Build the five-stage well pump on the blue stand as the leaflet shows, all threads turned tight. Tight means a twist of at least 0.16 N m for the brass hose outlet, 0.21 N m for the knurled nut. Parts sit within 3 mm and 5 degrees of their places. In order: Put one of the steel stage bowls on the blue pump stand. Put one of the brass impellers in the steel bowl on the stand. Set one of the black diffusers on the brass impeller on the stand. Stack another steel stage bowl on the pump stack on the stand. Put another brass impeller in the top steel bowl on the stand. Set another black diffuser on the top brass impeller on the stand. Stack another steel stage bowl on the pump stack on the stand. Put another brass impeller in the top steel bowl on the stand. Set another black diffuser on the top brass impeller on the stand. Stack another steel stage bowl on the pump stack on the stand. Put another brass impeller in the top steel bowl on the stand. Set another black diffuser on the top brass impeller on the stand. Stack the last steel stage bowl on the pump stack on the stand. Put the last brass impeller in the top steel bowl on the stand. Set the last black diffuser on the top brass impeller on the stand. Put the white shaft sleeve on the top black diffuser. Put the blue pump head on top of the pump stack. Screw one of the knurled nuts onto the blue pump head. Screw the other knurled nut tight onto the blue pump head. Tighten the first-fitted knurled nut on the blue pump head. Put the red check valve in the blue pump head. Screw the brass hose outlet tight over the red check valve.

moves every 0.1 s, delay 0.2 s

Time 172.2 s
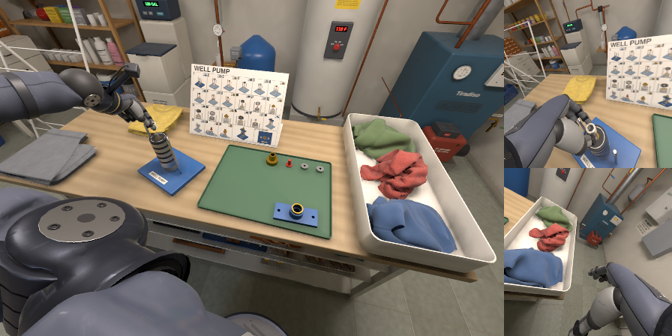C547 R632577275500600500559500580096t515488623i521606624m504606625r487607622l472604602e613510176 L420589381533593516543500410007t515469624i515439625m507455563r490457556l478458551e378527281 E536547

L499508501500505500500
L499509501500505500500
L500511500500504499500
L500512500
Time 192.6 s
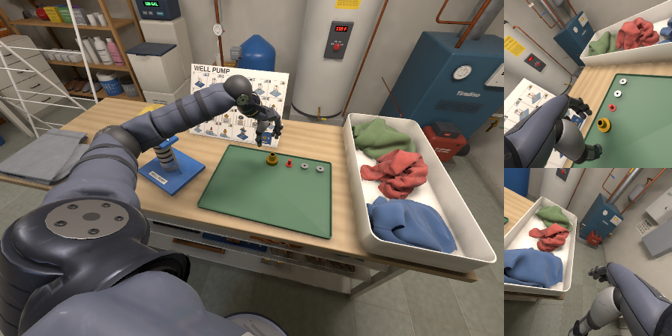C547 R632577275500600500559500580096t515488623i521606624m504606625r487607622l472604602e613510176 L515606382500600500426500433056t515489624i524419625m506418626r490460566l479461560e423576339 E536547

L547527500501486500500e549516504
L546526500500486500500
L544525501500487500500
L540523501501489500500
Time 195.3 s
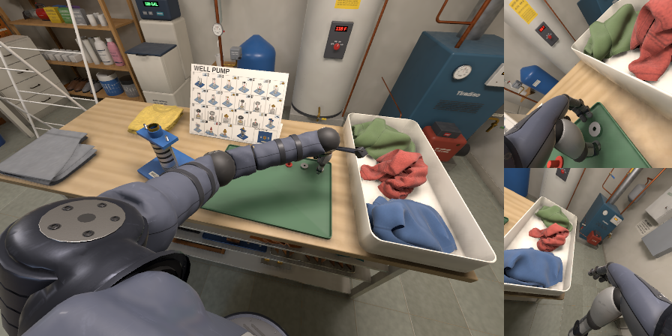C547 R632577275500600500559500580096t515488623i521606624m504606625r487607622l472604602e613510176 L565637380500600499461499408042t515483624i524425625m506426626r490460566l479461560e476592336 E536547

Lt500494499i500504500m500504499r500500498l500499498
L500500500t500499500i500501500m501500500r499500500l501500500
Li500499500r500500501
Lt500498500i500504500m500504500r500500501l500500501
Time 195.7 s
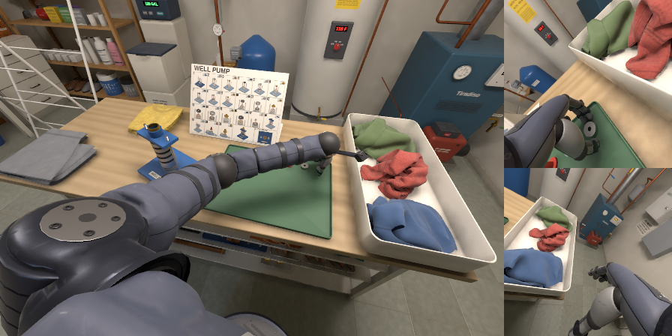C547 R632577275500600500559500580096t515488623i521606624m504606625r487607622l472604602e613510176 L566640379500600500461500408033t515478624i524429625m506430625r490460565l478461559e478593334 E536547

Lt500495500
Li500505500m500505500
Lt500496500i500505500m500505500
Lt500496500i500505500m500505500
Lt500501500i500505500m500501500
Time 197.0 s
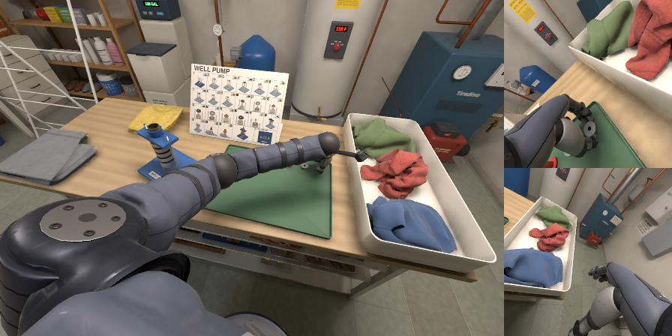C547 R632577275500600500559500580096t515488623i521606624m504606625r487607622l472604602e613510176 L565640379500600500461500408022t515473624i524436626m507435626r490460563l479461557e477593335 E536547

L485461499501498500500t501489497r500499497l500500498
L472463498500496500500t501488497m499506498l500500498
L461466498499495500500t501487497i499507498r500499497l500500498
L454470497499495501500t501486496m500507497l500499498
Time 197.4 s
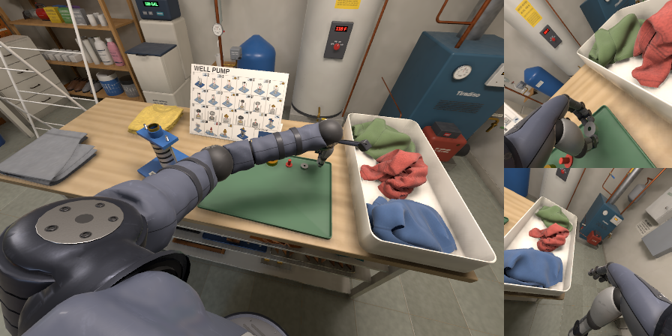C547 R632577275500600500559500580096t515488623i521606624m504606625r487607622l472604602e613510176 L562627379500600501462501408022t515473624i523436625m507436625r490460560l479461554e474589338 E536547

L451473497500495501500r499499499
L450474497500495500500m500507498r499499499l500499499
L450474497499494500500r500499499l500499499e459488504
L450474497499494501500
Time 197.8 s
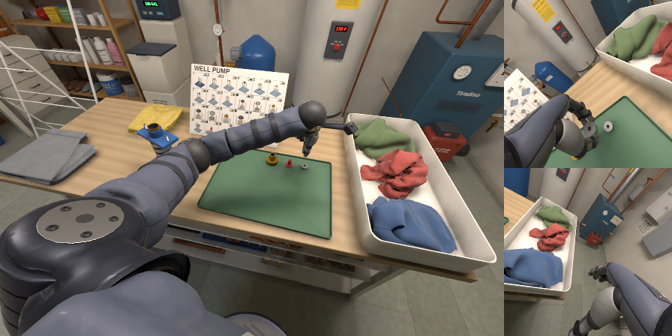C547 R632577275500600500559500580096t515488623i521606624m504606625r487607622l472604602e613510176 L544613378500600501469501405021t515473624i523436625m507436625r490459557l479460552e459587341 E536547

L450473498499494501500r500498499l500499500
L449474498499494500500
L449475497499494500500
L448477497499495501500
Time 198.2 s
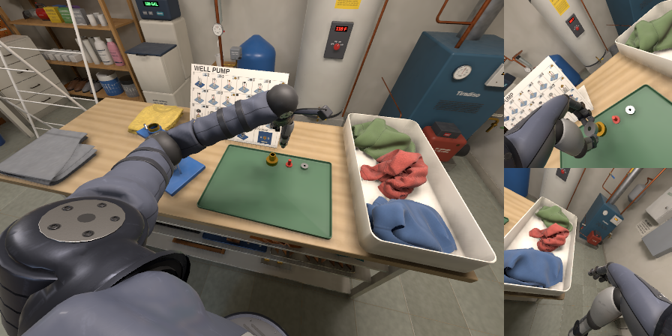C547 R632577275500600500559500580096t515488623i521606624m504606625r487607622l472604602e613510176 L523602377500600501477501403021t516473624i523436625m506436626r490458556l478459551e441582342 E536547

L448479497499494501500
L447481497500494500500
L446484497500494500500
L445486497499494501500
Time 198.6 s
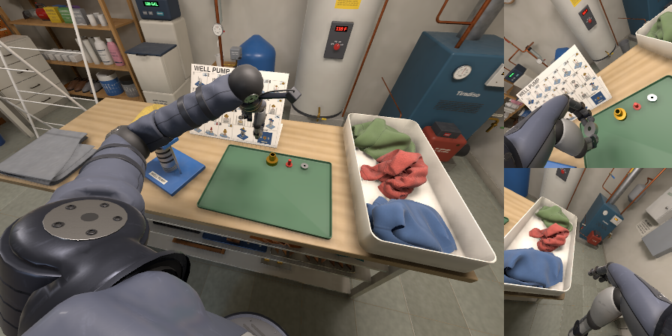C547 R632577275500600500559500580096t515488623i521606624m504606625r487607622l472604602e613510176 L501592376500600500485500401021t516473624i523436625m506436626r490457556l478458551e423575339 E536547

L444488497499494501500
L444491497500494500500
L445493497500493500500
L445495496500493500500e464429447
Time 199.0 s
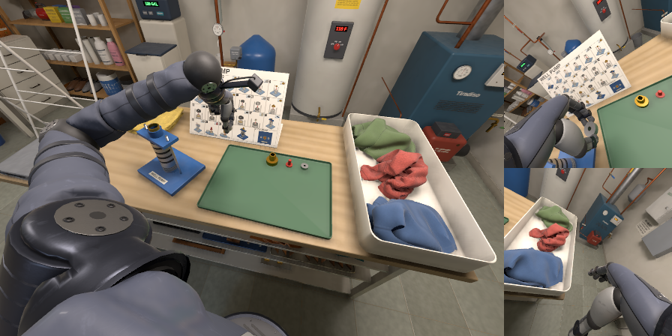C547 R632577275500600500559500580096t515488623i521606624m504606625r487607622l472604602e613510176 L477586375500600500494500400021t516472624i523436625m506436626r490457556l478458551e402563328 E536547

L444497496500494500500e474439445
L444498497500494500500
L446499497500494500500
L452499498500494500500
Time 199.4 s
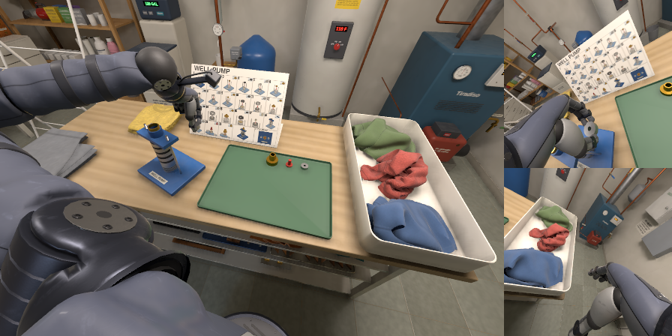C547 R632577275500600500559500580096t515488623i521606624m504606625r487607622l472604602e613510176 L454584374500600500504500400021t516472624i523436625m506436626r490457556l478458551e385535307 E536547

L460499498500495500500
L472503498500497500500
L482506499500498501500
L492505500
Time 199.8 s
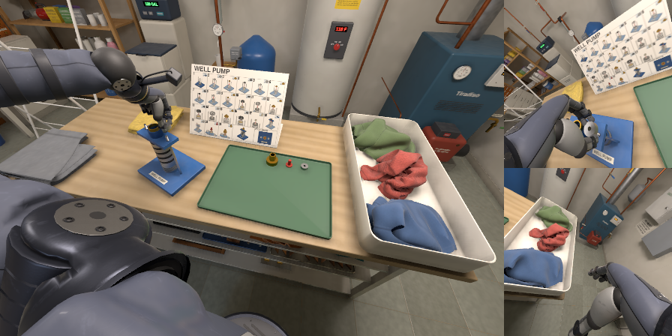C547 R632577275500600500559500580096t515488623i521606624m504606625r487607622l472604602e613510176 L433584373500600500512500401021t516472624i523436625m506436626r490457556l478458551e381524289 E536547

hold
L500500500
hold
hold
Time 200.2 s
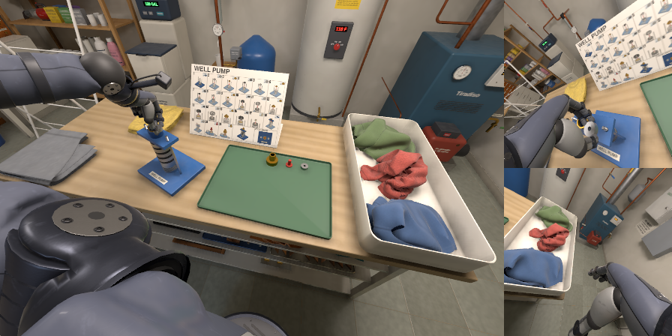C547 R632577275500600500559500580096t515488623i521606624m504606625r487607622l472604602e613510176 L428586373500600500514500401021t516472624i523436625m506436626r490457556l478458551e381523287 E536547

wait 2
L501500500
L504501501
L505501501
L506501502499500499500
L506500502
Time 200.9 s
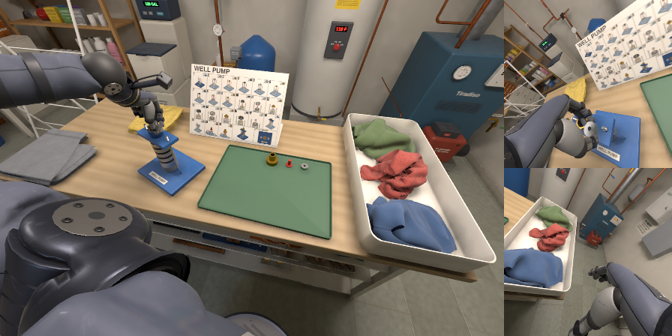C547 R632577275500600500559500580096t515488623i521606624m504606625r487607622l472604602e613510176 L429586373500600500514501401021t516472624i523436625m506436626r490457556l478458551e381523287 E536547

L506500501
L504501501
L502504500
L501505500
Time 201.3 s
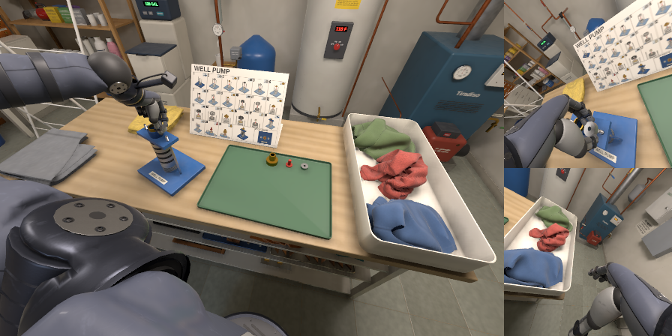C547 R632577275500600500559500580096t515488623i521606624m504606625r487607622l472604602e613510176 L432586373501600500514499401021t516472624i523436625m506436626r490457556l478458551e381524290 E536547

L501506500
L500506500
L500505499
L500505499
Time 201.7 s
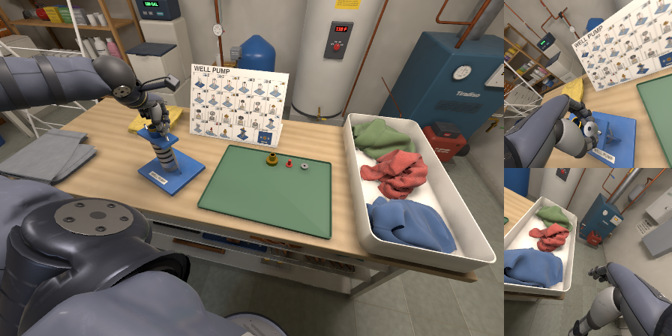C547 R632577275500600500559500580096t515488623i521606624m504606625r487607622l472604602e613510176 L432588374500600500514499401021t516472624i523436625m506436626r490457556l478458551e381525291 E536547

L500506500
L500506500
L500505500
L500505500
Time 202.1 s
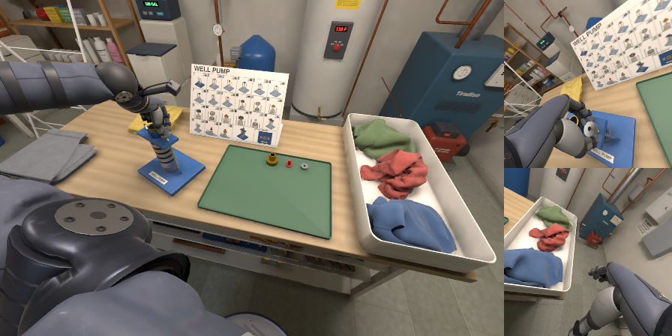C547 R632577275500600500559500580096t515488623i521606624m504606625r487607622l472604602e613510176 L432591374500600499514499401021t516472624i523436625m506436626r490457556l478458551e381525291 E536547

L500505500t500487497m500508497
L500506500
L500505500
L500503500
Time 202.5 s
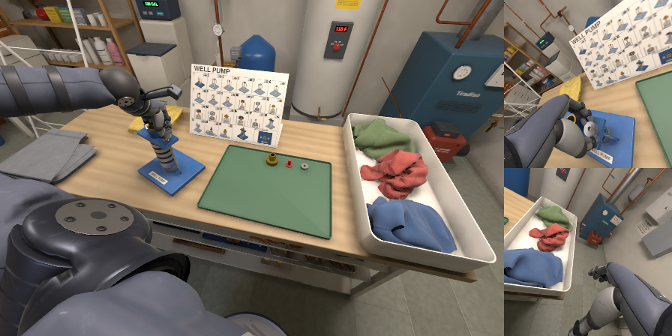C547 R632577275500600500559500580096t515488623i521606624m504606625r487607622l472604602e613510176 L432593374501600499514499401021t515473624i523436625m506436626r490457556l478458551e381525292 E536547

hold
hold
hold
L500501499500503500500t502479493i499510497m499511495r500500501
L500500499500507500500t503473491i498513496m499513494
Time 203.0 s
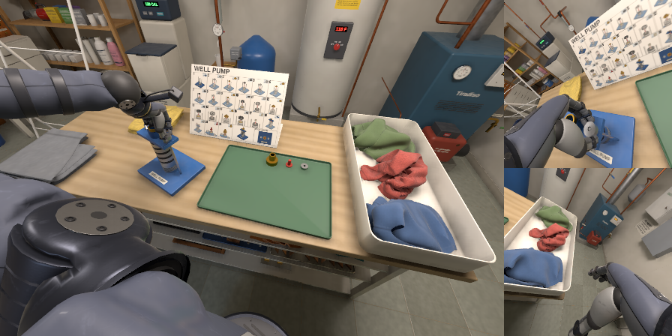C547 R632577275500600500559500580096t515488623i521606624m504606625r487607622l472604602e613510176 L432594374500600500514500401021t515473624i523437625m507437625r490457556l478458551e381525292 E536547

L500500499500517500500
L500500499500527500500t502473490i498514495m499514494r500500499
L500500499500531500500
L500500499500531500500e496506493
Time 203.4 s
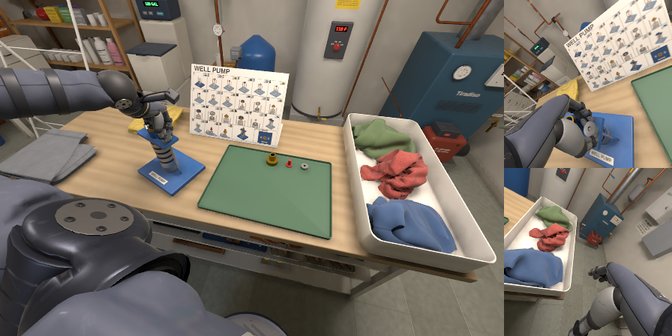C547 R632577275500600500559500580096t515488623i521606624m504606625r487607622l472604602e613510176 L432594374500600500501500400020t515472624i523437625m506437625r490457557l478458551e381524290 E536547

L500500500500531500500
L500500500500529500500
L500500500500519500500
hold
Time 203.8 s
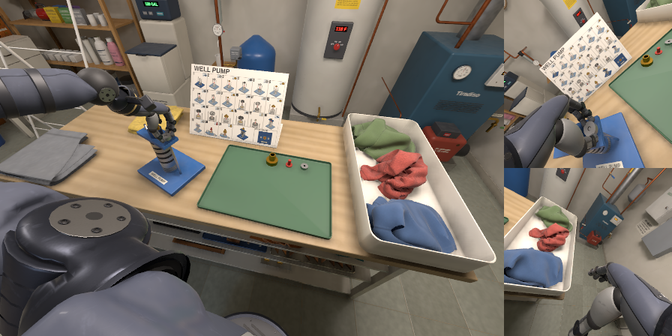C547 R632577275500600500559500580096t515488623i521606624m504606625r487607622l472604602e613510176 L432594373500600500462500407019t516471624i524437625m505437625r490457556l478458551e379526287 E536547

L500500500500501500500
hold
L500500501t501480494i498511497m501510496
L500500505t500493498i499504499m500503499
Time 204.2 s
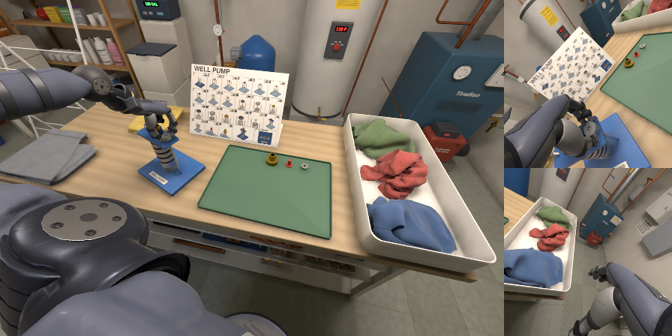C547 R632577275500600500559500580096t515488623i521606624m504606625r487607622l472604602e613510176 L432594374500600500443500418019t516471624i524437625m505438625r490457556l478458551e379529287 E536547

L499500509t500501500i500499500m500499500
L499500511t499501500i500497500m499497500
L500501513t498500499i500495500m499495500
L502501511t499499499i500495500m500495500
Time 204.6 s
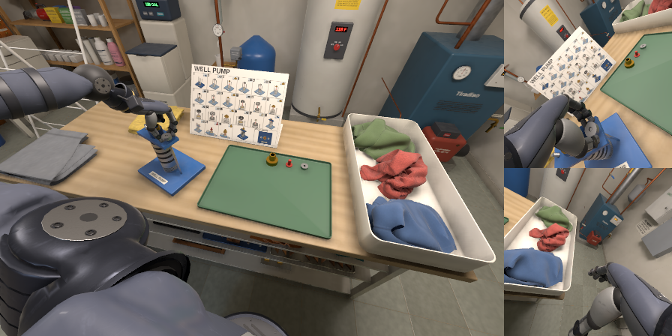C547 R632577275500600500559500580096t515488623i521606624m504606625r487607622l472604602e613510177 L432594375500600499443500418022t517475625i524437625m505439624r490457556l478458551e379530289 E536547

L504500510t499497499i500495500m501494501r500502504l501502502
L504499508t499494499r500501504l500501503
L504500507t499491499r500502507l500502506
L505500507t501488499m501499500
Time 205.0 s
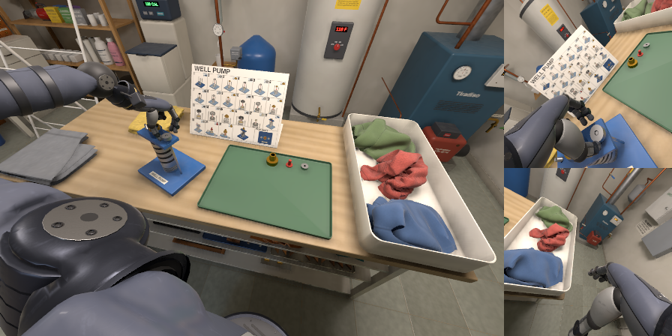C547 R632577275500600500559500580096t515488623i521606624m504606625r487607622l472604602e613510177 L432595379500600499443499418038t515485625i524431625m505432625r490458557l478459552e380532292 E536547

L506500506t502487499r500500503l500500502
L507500505t505487499r500500502l501500502
L508500503t506489499r500500502
L507499502t507492499
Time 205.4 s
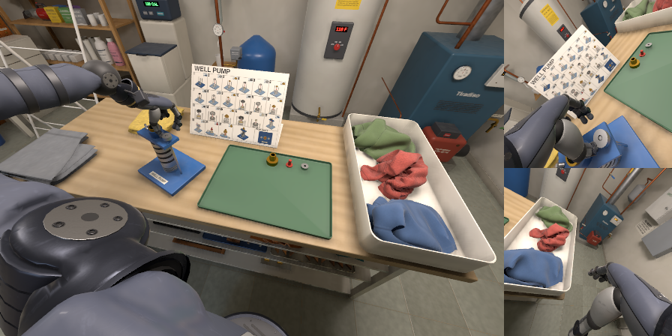C547 R632577275500600500559500580096t515488623i521606624m504606625r487607622l472604602e614510176 L433595381500600500442500418038t511483624i524429625m506429625r490460563l478461557e380533294 E536547

L507499500t508495500r500500501l500500501
L507500499t508499500
L507500498t507502501l500500501
L506500498t505505501
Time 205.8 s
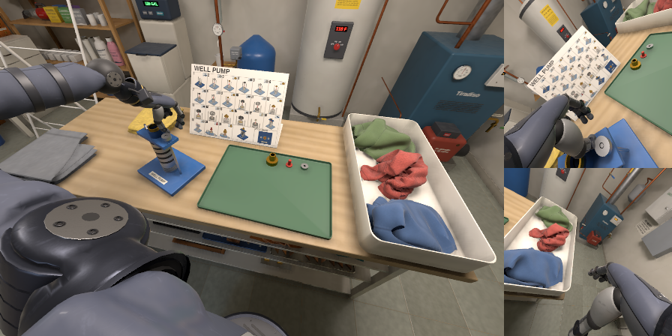C547 R632577275500600500559500580096t515488623i521606624m504606625r487607622l472604602e613510176 L435594382500600500442500418026t513470623i524429625m506429625r490459565l479461559e380533296 E536547

L506501497t504507502
L506501496t503508501
L505501495t502509501
L503501494t501509501
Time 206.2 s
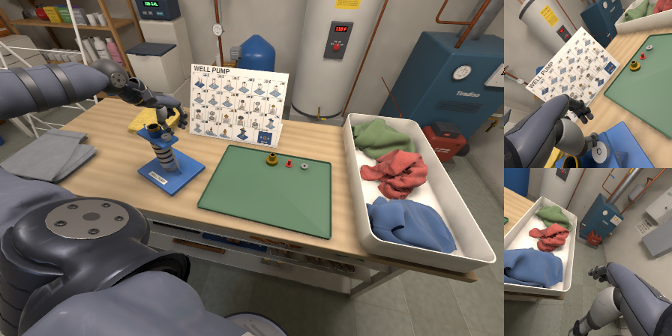C547 R632577275500600500559500580096t515488623i521606624m504606625r487607622l472604602e613510176 L438594382500600500443500418026t517470623i524429625m506429625r490459566l479461560e381533297 E536547

L502501493t500509501
L500501493t499509501
L499501493t498510501
L498501493
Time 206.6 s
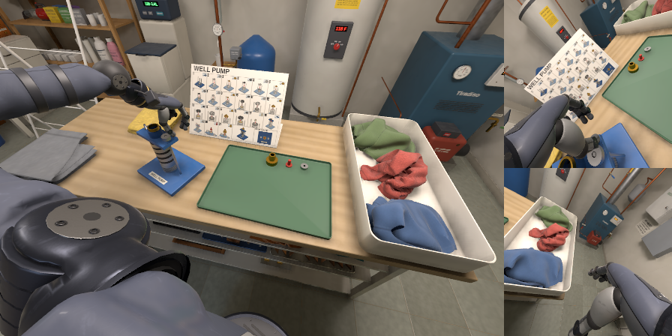C547 R632577275500600500559500580096t515488623i521606624m504606625r487607622l472604602e613510176 L439594381500600500443500418029t518473624i524429625m506429625r490459566l479461560e380533296 E536547

L497501493t496510501
L495501494
L494501495t495509501
L494501496t494507501
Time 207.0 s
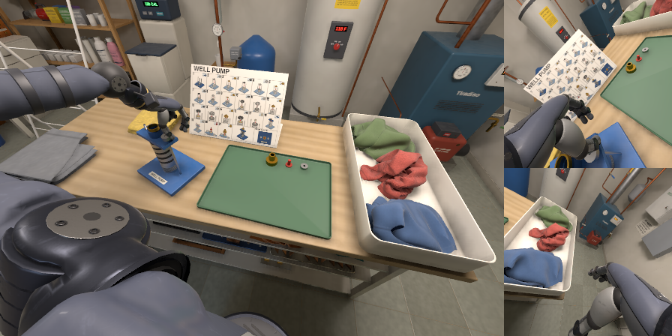C547 R632577275500600500559500580096t515488623i521606624m504606625r487607622l472604602e613510176 L439594378500600500443500418033t519477624i524429625m506429625r490459566l479461560e380532295 E536547

L493501497t493506501
L493501498t493503500
L493500499t493501499
L493500500t493498499
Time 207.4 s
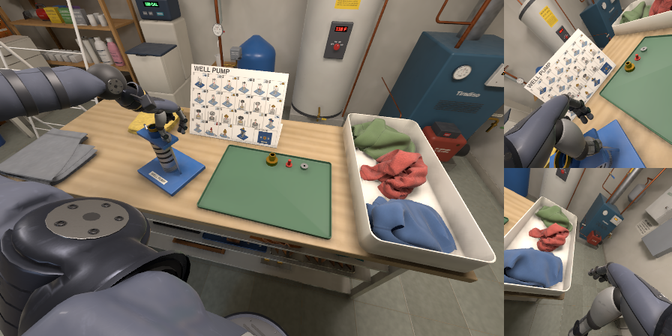C547 R632577275500600500559500580096t515488623i521606624m504606625r487607622l472604602e613510176 L438595376500600500443500418038t518482625i524429625m506429625r490459566l479461560e379531293 E536547

L492500501t493497499
L493500502t494495499
L494500504t494494499
L494500505t496492499
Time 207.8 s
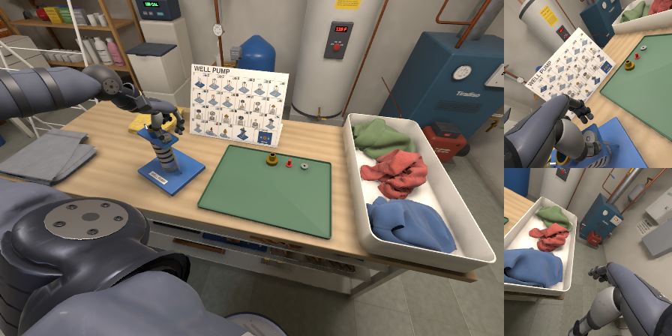C547 R632577275500600500559500580096t515488623i521606624m504606625r487607622l472604602e613510177 L436595376500600499443500418040t515485625i524429625m506429625r490459566l479461560e379530291 E536547

L495500506t497491499
L497500506t498490499
L499500506t499489499
L500500507t501488498
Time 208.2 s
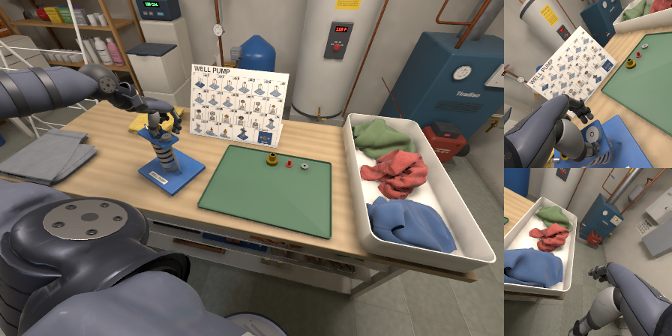C547 R632577275500600500559500580096t515488623i521606624m504606625r487607622l472604602e613510177 L433595377500600500443500418040t512484625i524429625m506429625r490459566l479461560e379531291 E536547

R501500500 L501499508t502488498
L502499507t504488498
L504500506t505490499
R501501500 L505500505t507491499
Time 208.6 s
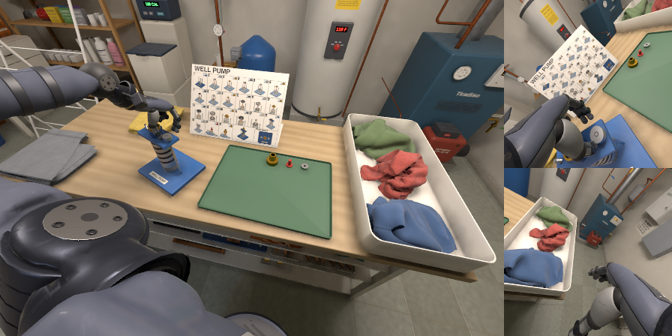C547 R632577275500600500559500580096t515488623i521606624m504606625r487607622l472604602e614510176 L433595379500600500443500418036t509480624i524429625m506429625r490459566l479461560e380532293 E536547

L506499504t507492499
L506499503t508494499
L506500502t509497500
L507500501
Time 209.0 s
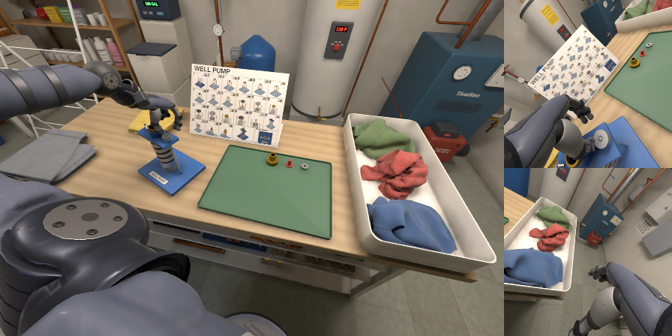C547 R632577275500600500559500580096t515488623i521606624m504606625r487607622l472604602e614510176 L433595381500600500442500418029t510473623i524429625m506429625r490459566l479461560e380533294 E536547

R500500500 L507500500t508502501
L507500499t507505501
L507501498t506507502
L506501497t504508502
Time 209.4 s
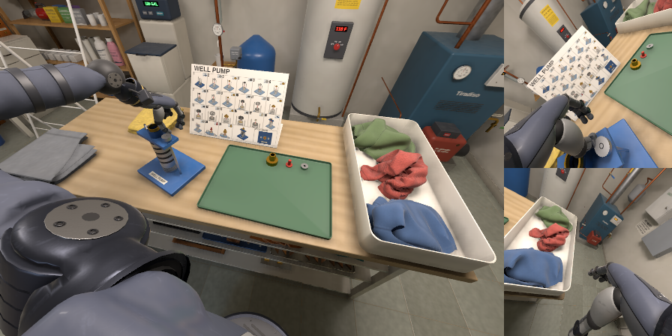C547 R632577275500600500559500580096t515488623i521606624m504606625r487607622l472604602e613510176 L435595382500600500442500418025t515469623i524429625m506429625r490459566l479461560e381533296 E536547

L506501496t503509502
L505501495t502510501
L504501495t502510501
L502501494t501511501
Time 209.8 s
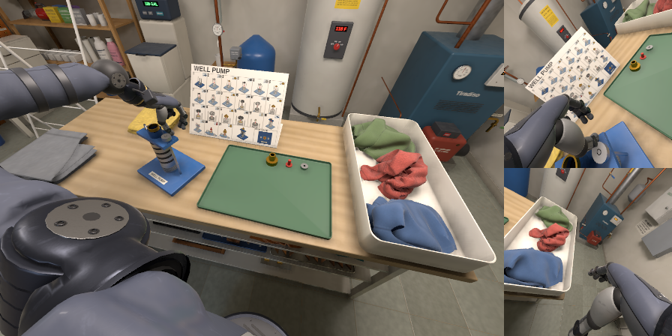C547 R632577275500600500559500580096t515488623i521606624m504606625r487607622l472604602e613510176 L438595382500600500443500418027t518472624i524429625m506429625r490459566l479461560e381533297 E536547

L501501493t500511501
L500501492t498510501
L499501493t497510501
L498501493t496510501
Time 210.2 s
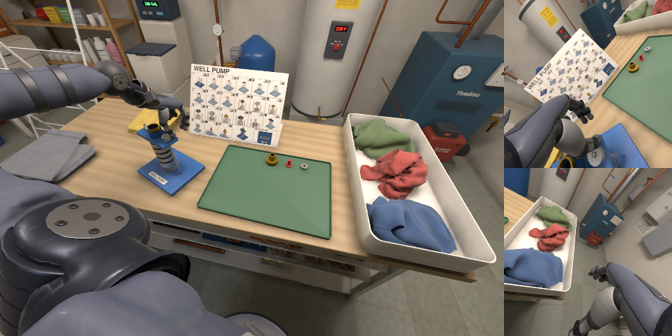C547 R632577275500600500559500580096t515488623i521606624m504606625r487607622l472604602e613510176 L439595380500600500442500418031t519475624i524429625m506429625r490459566l479461560e380533296 E536547

L496502493t495510501
L495502494t494509500
L494501496t493507500
L494500496
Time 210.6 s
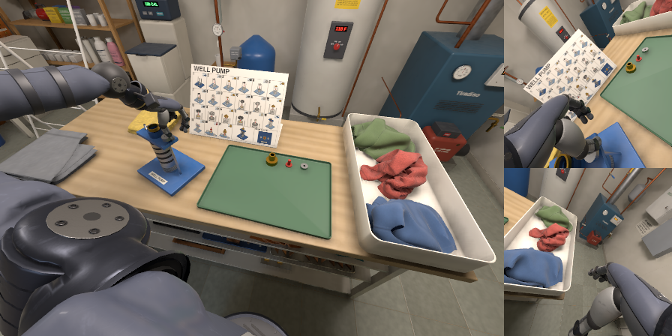C547 R632577275500600500559500580096t515488623i521606624m504606625r487607622l472604602e613510176 L439595378500600500443500418035t519479625i524429625m506429625r490459566l479461560e380532295 E536547

L493500497t493503500
L493500498t493501500
L493501499t493499500
L492501500t493497499
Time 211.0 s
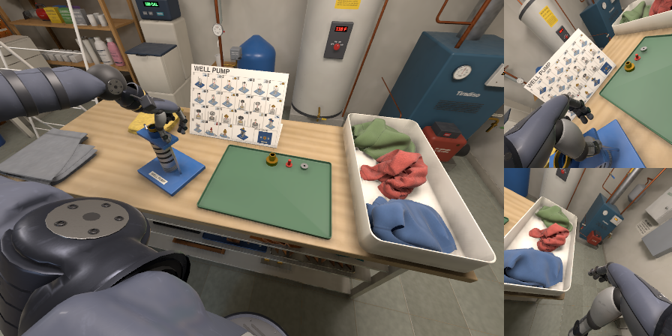C547 R632577275500600500559500580096t515488623i521606624m504606625r487607622l472604602e613510176 L438595376500600500443500418039t518483625i524429625m506429625r490459566l479461560e379531292 E536547

L492500502t493496499
L493500503t494495499
L494500503t494493499
L496500503t495491499
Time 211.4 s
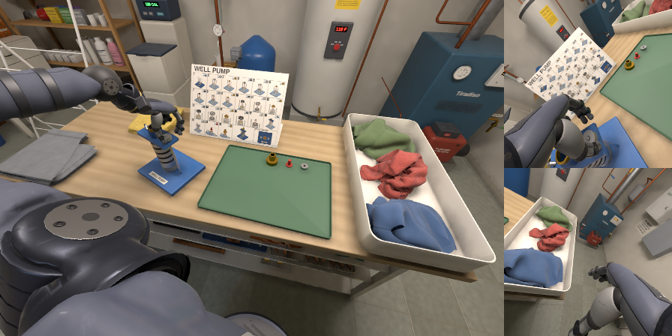C547 R632577275500600500559500580096t515488623i521606624m504606625r487607622l472604602e613510177 L436595376500600499443500418040t515484625i524429625m506429625r490459566l479461560e379530291 E536547

Lt497490499
R501500500 L501500503t498490499
Lt500489498
Lt500488498
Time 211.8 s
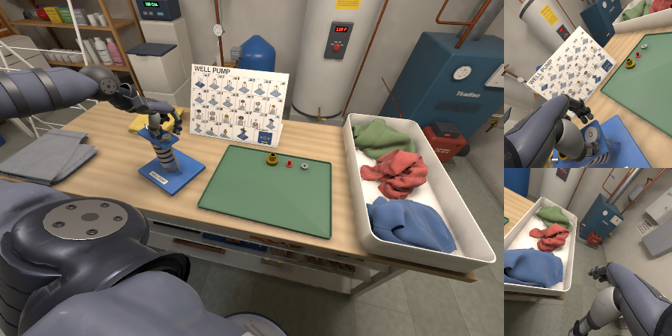C547 R632577275500600500559500580096t515488623i521606624m504606625r487607622l472604602e613510177 L434595376500600499443500418039t512483625i524429625m506429625r490459566l479461560e379530291 E536547

L499500504t501487498
L498499506t501486498
L498499507t501485498
L499499508t502485498
